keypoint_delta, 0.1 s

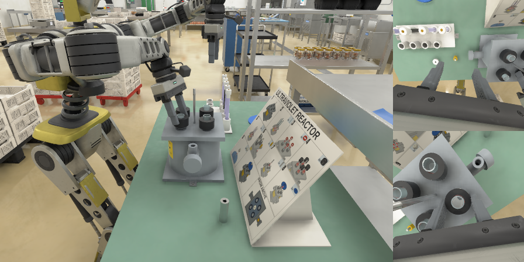R -50 322 722, 30 94 -15, -45 0 -90, 47. L 65 191 979, 0 100 0, -28 0 -96, 58. Base. Camera 523, 0 45 89, 100 -1 0

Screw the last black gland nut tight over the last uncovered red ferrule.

R508500513496500457475500496 L500500500
